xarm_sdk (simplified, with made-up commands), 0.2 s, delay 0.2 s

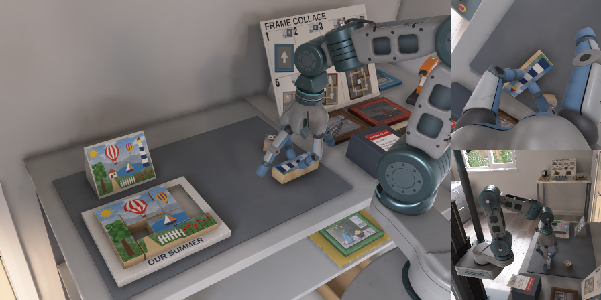R 461 20 56, 0 0 -100, 100 2 0, 20, tips 0 -19 157, 113 0 146, 0 20 157, -112 0 148. Camera -99 644 655, 66 -48 -58, -56 -83 5
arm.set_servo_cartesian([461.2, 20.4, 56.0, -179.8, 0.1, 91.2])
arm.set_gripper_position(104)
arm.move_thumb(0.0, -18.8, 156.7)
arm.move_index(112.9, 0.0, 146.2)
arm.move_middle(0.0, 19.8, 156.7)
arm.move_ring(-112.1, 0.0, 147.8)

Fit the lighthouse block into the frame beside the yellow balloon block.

arm.set_servo_cartesian([469.0, 82.3, 94.7, -180.0, -0.3, 110.1])
arm.set_gripper_position(26)
arm.move_thumb(0.0, -8.7, 152.2)
arm.move_index(105.3, 0.0, 151.2)
arm.move_middle(0.0, 3.6, 148.9)
arm.move_ring(-105.1, 0.0, 152.8)
